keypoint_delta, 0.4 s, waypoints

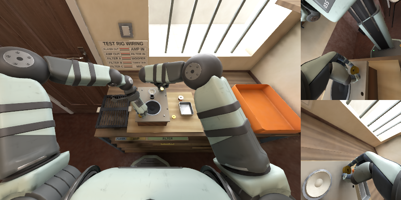R 79 511 447, 0 100 0, 74 0 68, 13, tips 13 21 104, 13 56 106, 6 37 62, -8 34 55. L -55 511 251, 0 100 -1, -71 0 70, 14, tips 13 -20 104, 12 -57 105, 6 -36 62, -8 -34 56. Base. Head 0 55. Camera 636, 0 82 57, 100 0 0

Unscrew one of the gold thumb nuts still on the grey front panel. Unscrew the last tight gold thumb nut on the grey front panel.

R500500500517499504485499496t501515496i502486495m500500496r500500497 L500501500506499483494499517t501489497i502511497m500500498r500500498 B500500500
